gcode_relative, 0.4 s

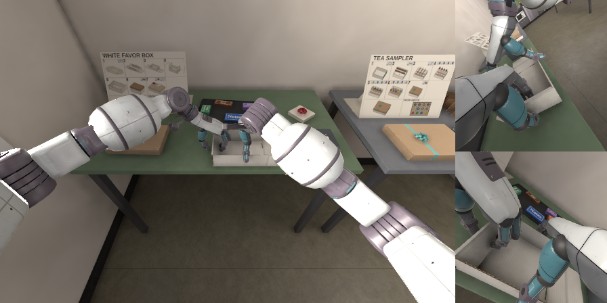R 773 -69 833, -2 0 -100, 100 1 -2, 119, tips 21 -35 137, 30 149 140, 6 151 139. L 772 55 818, 1 -5 -100, -6 100 -5, 33, tips 22 -33 152, 30 -85 154, 5 -87 154. Base. Head 0 47. Camera 218 0 1384, 68 0 -73, 0 -100 0

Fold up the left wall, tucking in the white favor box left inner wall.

T1 M100 (thumb) 0.4 1.1 1.9
T2 G91 G1 X1.4 Y2.9 Z1.1 A-2.4 B-0.1 C0.0 S26.2
T2 M100 (thumb) 0.3 -3.5 0.1
T2 M100 (index) 0.0 2.4 0.3
T2 M100 (middle) 0.0 2.5 0.2
